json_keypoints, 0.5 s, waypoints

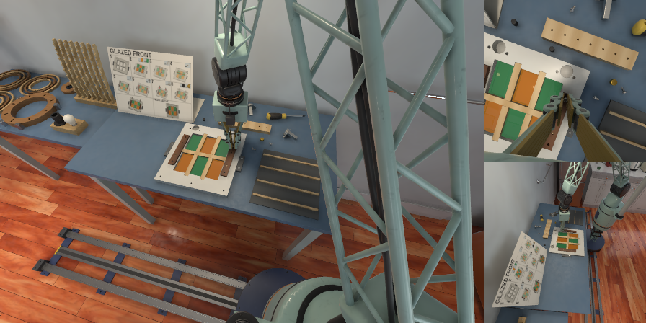R 582 398 912, 0 0 -100, 20 -98 0, 9. Base. Camera 50 227 1581, 55 13 -82, 24 -97 0
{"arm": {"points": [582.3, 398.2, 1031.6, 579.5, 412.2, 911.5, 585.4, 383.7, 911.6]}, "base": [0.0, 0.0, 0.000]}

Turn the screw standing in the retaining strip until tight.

{"arm": {"points": [582.3, 397.6, 1031.6, 587.5, 406.5, 911.6, 577.3, 389.3, 911.6]}, "base": [0.0, 0.1, 0.000]}
